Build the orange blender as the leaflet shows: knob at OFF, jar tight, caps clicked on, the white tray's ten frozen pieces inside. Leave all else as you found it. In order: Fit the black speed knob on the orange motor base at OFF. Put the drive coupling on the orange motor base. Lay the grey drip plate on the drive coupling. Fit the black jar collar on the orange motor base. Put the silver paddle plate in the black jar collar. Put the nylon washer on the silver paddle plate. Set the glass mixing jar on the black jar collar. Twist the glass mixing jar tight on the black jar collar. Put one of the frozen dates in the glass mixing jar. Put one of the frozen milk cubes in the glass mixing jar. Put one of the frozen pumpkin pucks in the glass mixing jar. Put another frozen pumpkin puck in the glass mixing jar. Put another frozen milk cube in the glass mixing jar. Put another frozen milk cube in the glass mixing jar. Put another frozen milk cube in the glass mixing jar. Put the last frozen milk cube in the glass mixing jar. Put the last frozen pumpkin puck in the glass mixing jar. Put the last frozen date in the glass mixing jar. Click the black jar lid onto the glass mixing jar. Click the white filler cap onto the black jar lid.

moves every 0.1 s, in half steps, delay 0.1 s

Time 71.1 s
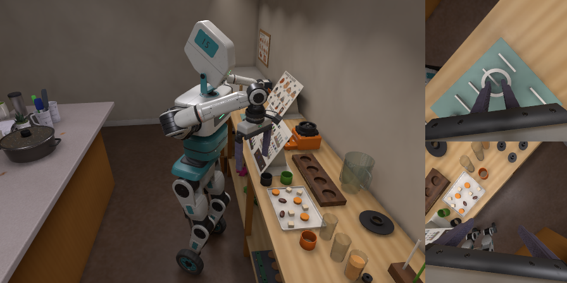C530 R530639455500600500422500438128e459597458 L573721721487599500554507584030e510636709

L500504500
hold
hold
hold
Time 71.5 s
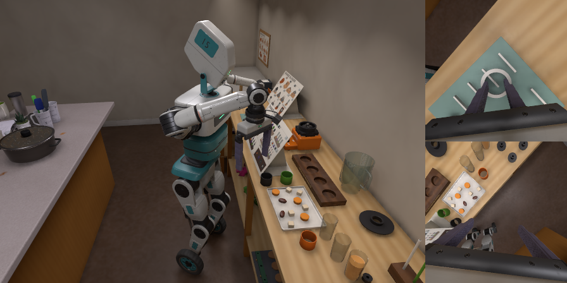C530 R530639454500600500422500438128e459597458 L573723721487599500554507584045e510637709

hold
hold
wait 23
L501478498
L505454491
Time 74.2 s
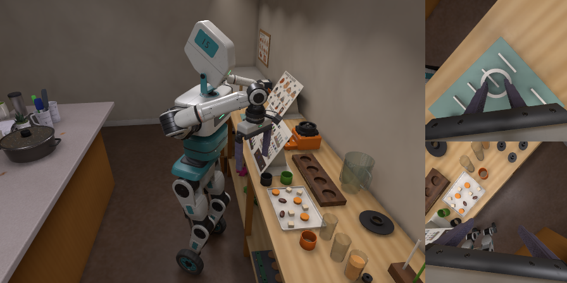C530 R530639455500600500422500438128e459597458 L573722721487599500554507584047e510637709

L524448466
L543454438501502498500e527500500
L556462423501504498500e538502500
L557466420499504497500e549506499
